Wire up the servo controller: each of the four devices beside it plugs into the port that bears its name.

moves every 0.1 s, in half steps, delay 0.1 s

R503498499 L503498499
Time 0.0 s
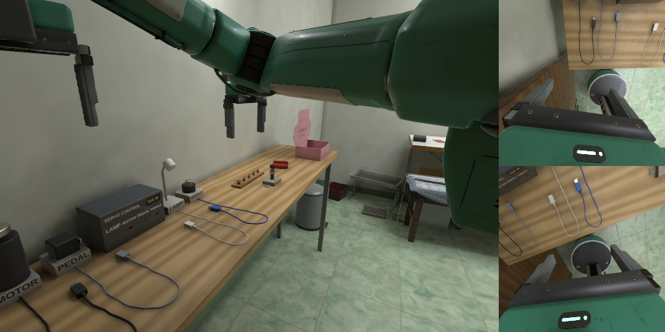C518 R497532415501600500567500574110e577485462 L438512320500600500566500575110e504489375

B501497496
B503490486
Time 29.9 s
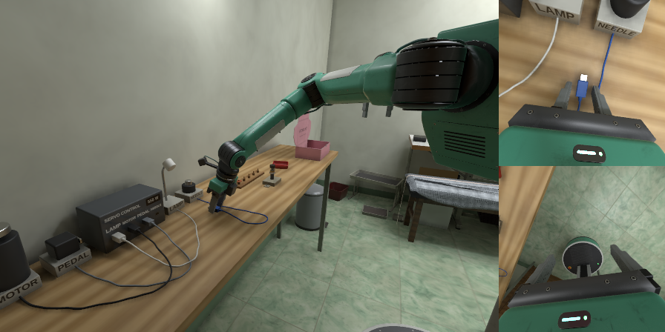C518 R637531519501600499597500525110e728487505 L470602445470594515545500589040e556502471

L501498498
L501498498500500500460
hold
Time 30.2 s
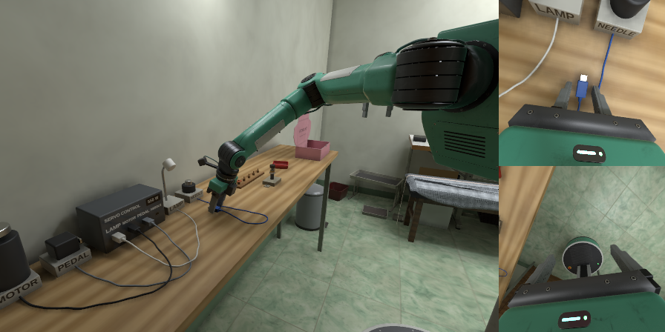C518 R637531519501600499597500525110e728487505 L470602445470594515545500589040e556502471

hold
hold
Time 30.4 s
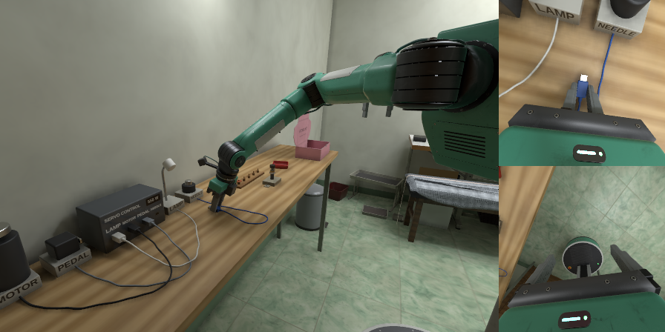C518 R637531519501600499597500525110e728487505 L470602445470594515545500589019e556502471

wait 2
L499486494
L492466487
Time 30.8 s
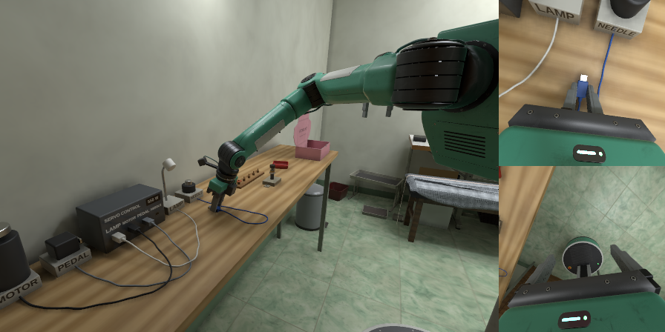C518 R637531519501600499597500525110e728487505 L470602445470594515545500589019e556502471

L478456471
L460460452500502500500
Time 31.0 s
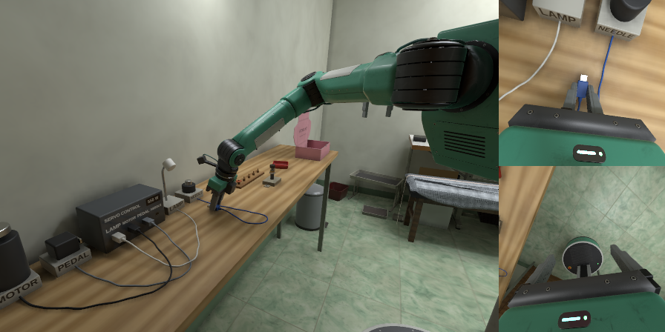C518 R637531519501600499597500525110e728487505 L469599444469594515545500589019e556500471

L444470436
L438482432502504501500
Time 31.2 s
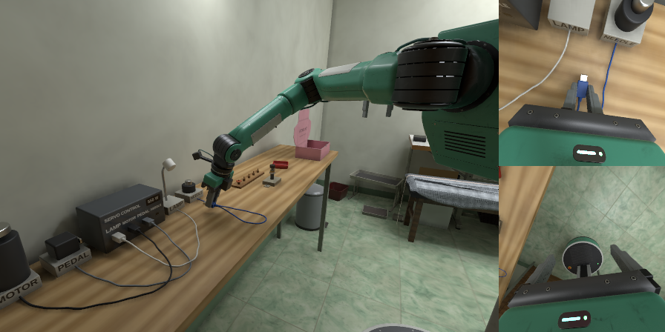C518 R637531519501600499597500525110e728487505 L465595439470594515545500589019e551498470

L435492428502504501500
L437498429500504500500
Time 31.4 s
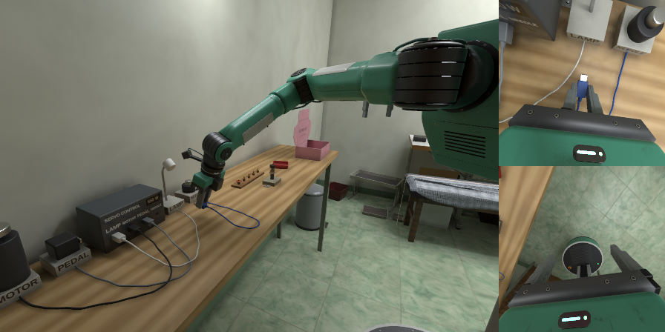C518 R637531519501600499597500525110e728487505 L458593432470594516546500589019e544498467

L438498434500504500500
L440498443
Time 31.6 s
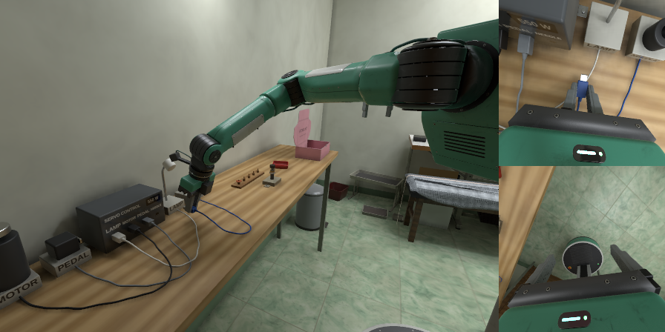C518 R636531518501600499597500525110e728487505 L451593425470594517548500588019e536500462

L450500457500502500500
L462502474
